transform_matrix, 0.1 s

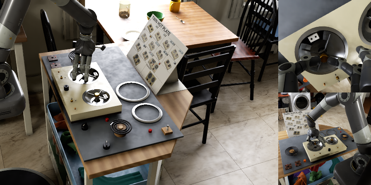R 513 144 963, -7 -10 -99, -55 -83 13, 16, tips 0 -22 158, 30 95 176, 0 17 161, -30 95 176. Base. Camera -41 -1405 2050, 40 70 -59, 89 -45 8
matrix: 0.833 -0.549 -0.074 0.513 -0.554 -0.826 -0.104 0.144 -0.004 0.127 -0.992 0.963; gripper: 0.016; thumb: 0.000 -0.022 0.158; index: 0.030 0.095 0.176; middle: 0.000 0.017 0.161; ring: -0.030 0.095 0.176
base: 0.000 0.000 0.000

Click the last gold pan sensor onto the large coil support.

matrix: 0.832 -0.548 -0.082 0.513 -0.554 -0.827 -0.098 0.144 -0.014 0.127 -0.992 0.960; gripper: 0.001; thumb: 0.000 -0.010 0.152; index: 0.030 0.096 0.176; middle: 0.000 -0.002 0.150; ring: -0.030 0.096 0.176
